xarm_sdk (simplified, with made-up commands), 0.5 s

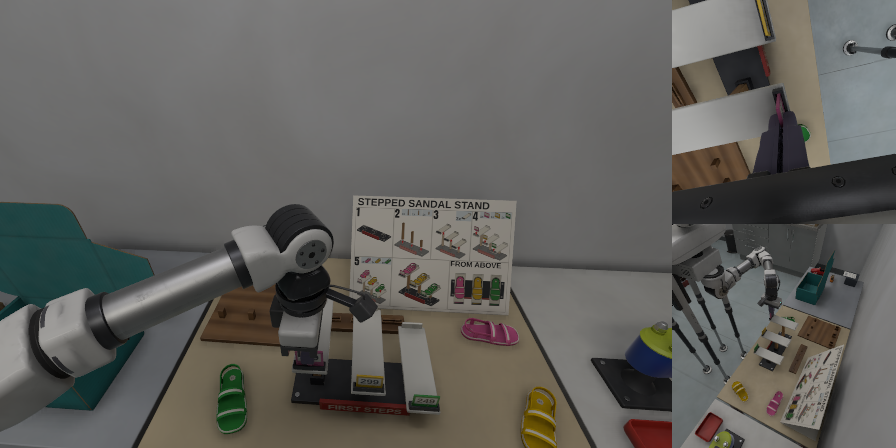R 561 50 227, 0 0 -100, -100 5 0, 2. Base. Camera 259 1 673, 83 1 -56, 2 -100 0
arm.set_servo_cartesian([560.9, 50.1, 226.5, 179.9, 0.0, -93.1])
arm.set_gripper_position(13)
base.move(0.0, 0.0, 0.0)

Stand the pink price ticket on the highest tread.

arm.set_servo_cartesian([561.0, 50.2, 226.7, 179.9, 0.0, -93.1])
arm.set_gripper_position(364)
